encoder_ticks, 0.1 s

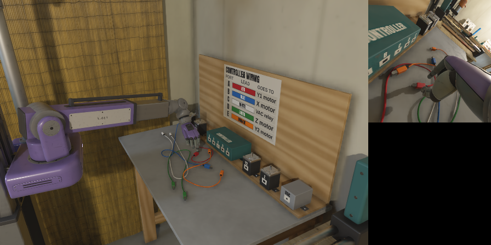R joints -23 80 167 -36 -89 111, 679 139 48, 6 1 -100, 11 -99 -1, 10, tips 15 27 122, 15 68 123, 6 36 87, -9 31 79, -18 32 70. Torso joints 709. Base. Camera 253 -1021 716, 28 88 -39, 95 -32 -4
1792,2960,167,1639,1039,3311,10,15,27,122,15,68,123,6,36,87,-9,31,79,-18,32,70,709,0,0,2048

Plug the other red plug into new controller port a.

1784,2953,143,1613,1102,3367,10,15,26,122,15,69,123,6,36,87,-9,31,77,-18,33,70,709,0,0,2048
